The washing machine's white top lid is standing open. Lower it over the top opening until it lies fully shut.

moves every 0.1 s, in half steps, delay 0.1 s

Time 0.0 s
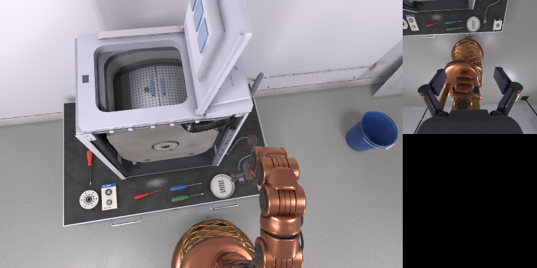C569 R559729299500600500599500517096e560671242

hold
R496484509510500503500
R487460522524502505500
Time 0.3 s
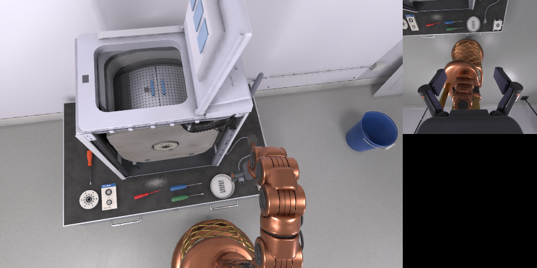C569 R559728299499600502599500517096e560671241

R481442531534504508500
R479438534538504510500
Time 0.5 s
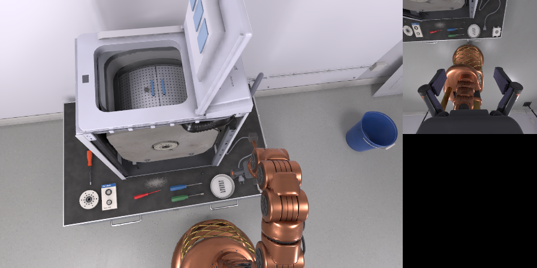C569 R557722302497599514599500515096e560670237

R479438534539502510500
R479436534539502510500
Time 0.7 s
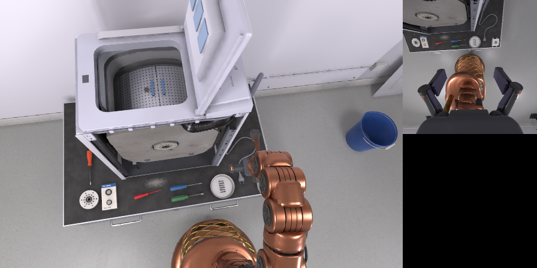C569 R555715306494596527599502515096e560669233

R479434534539504510500
R477434533539504510500
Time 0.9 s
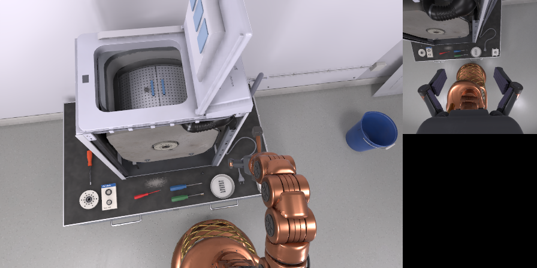C569 R553710309492593537599503514096e560669231

R478432531539504510500
R479432530539502510500
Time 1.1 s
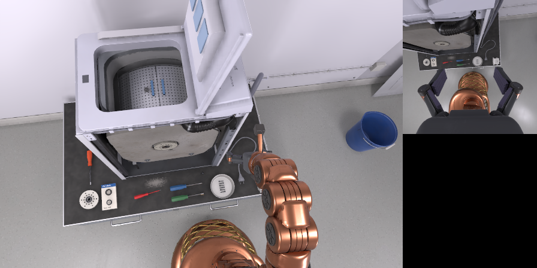C569 R550701313489585552599505513096e560668225

R479432530539502510500
R479430530539504510500
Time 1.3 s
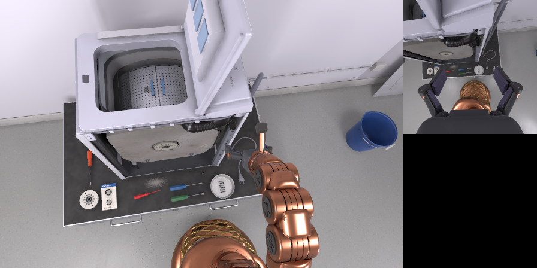C569 R548694316487577563599506513096e560668222

R481428531539504510500
R480426528539504510500
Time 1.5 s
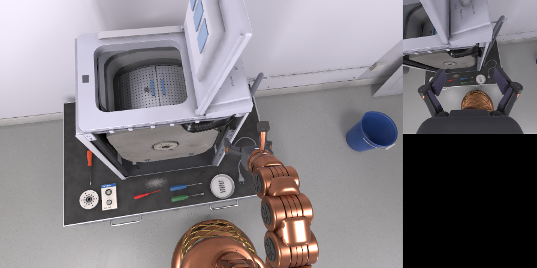C569 R546688318486570570599507512096e560668221

R481426526541502511500
R480424523541502511500
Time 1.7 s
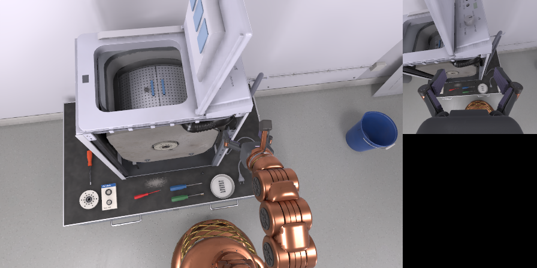C569 R544680321485559579599509512096e559668218

R480424522541504511500
R480426523539504510500
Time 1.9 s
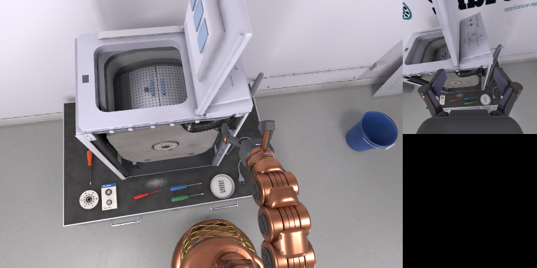C569 R543672324483547587599511513096e559669216

R480428522539502510500
R481426520539502510500
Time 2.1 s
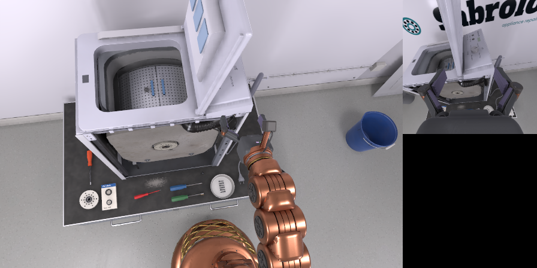C569 R540663327483531594598513513096e557669214

R482424518541504511500
R482422518541504511500
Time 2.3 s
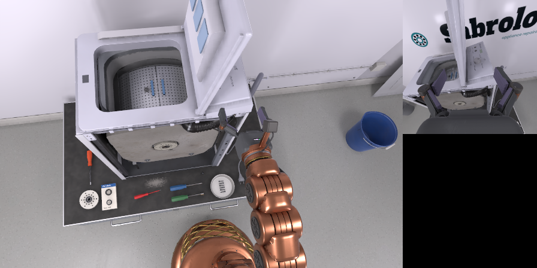C569 R539657328483521596598514514096e556670214

R483424516539502512500
R484426514539502512500
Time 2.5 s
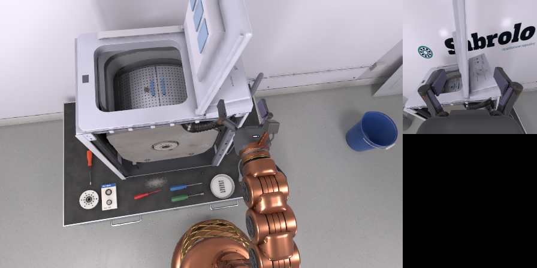C569 R537648330484507598598516515096e554670214

R488446510531502509500
R493476505
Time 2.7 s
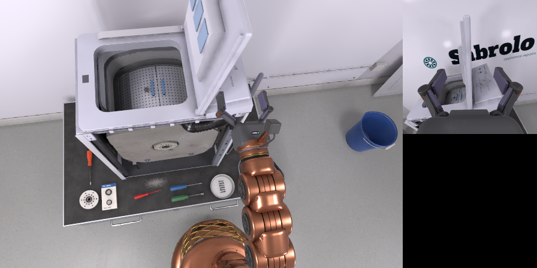C569 R535640331485492599597518516096e552671215

R499496502
hold
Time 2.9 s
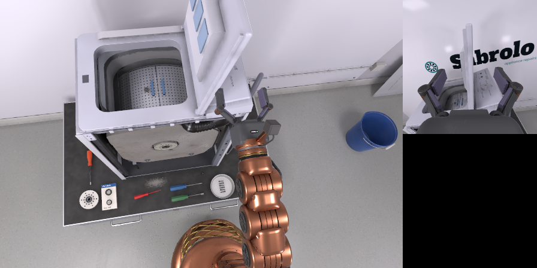C569 R535639331485490598597518517096e552671215

hold
R493494532513502502470
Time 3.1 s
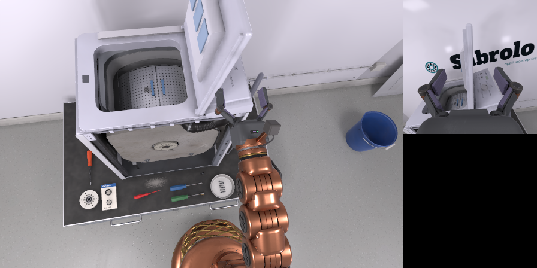C569 R535639331485490598597518517096e552671215

R486486565521504503460
R484488579522504504460
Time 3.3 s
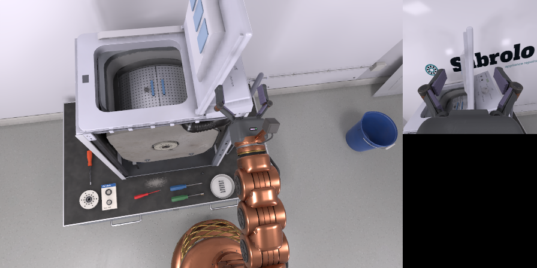C569 R534638338486483598597518517092e549672221

R487486567522504504460
R492484558516502503461
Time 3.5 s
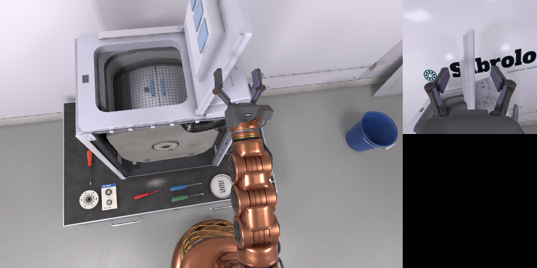C569 R532636345488476596597518517076e547673228

R492488552510502503460
R494490544506500501460
